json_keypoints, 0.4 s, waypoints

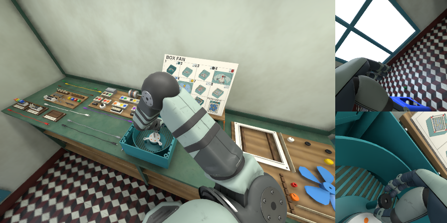R 518 -211 61, 0 0 -100, 54 -84 0, 30, tips 13 18 105, 20 61 106, 5 60 105, -8 34 54. L 141 588 169, 0 0 -100, -63 -78 0, 81, tips 13 10 103, 18 -89 104, 3 -89 105, -11 -90 102. Base. Head -31 46. Camera 123 -40 655, 60 -36 -72, -52 -86 0
{"right": {"points": [518.0, -211.7, 181.2, 504.5, -190.0, 61.3, 531.9, -232.4, 61.1], "thumb": [12.8, 17.6, 104.7], "index": [20.0, 61.1, 105.5], "middle": [5.0, 60.4, 104.9], "ring": [-8.4, 33.8, 53.6]}, "left": {"points": [141.0, 588.7, 289.0, 109.4, 549.3, 169.1, 172.6, 627.6, 168.9], "thumb": [12.6, 10.3, 103.3], "index": [17.7, -89.0, 104.3], "middle": [3.4, -89.5, 105.3], "ring": [-10.6, -90.1, 102.1]}, "base": [0.0, 0.0, 0.000], "head": [-0.544, 0.797]}

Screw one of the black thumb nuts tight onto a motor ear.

{"right": {"points": [516.9, -211.8, 182.2, 492.7, -206.5, 62.1, 542.5, -215.8, 62.3], "thumb": [12.7, 17.4, 104.7], "middle": [4.9, 61.2, 105.8], "ring": [-8.4, 34.0, 54.9]}, "left": {"points": [140.5, 589.3, 288.7, 109.0, 549.9, 168.8, 172.2, 628.2, 168.7]}}
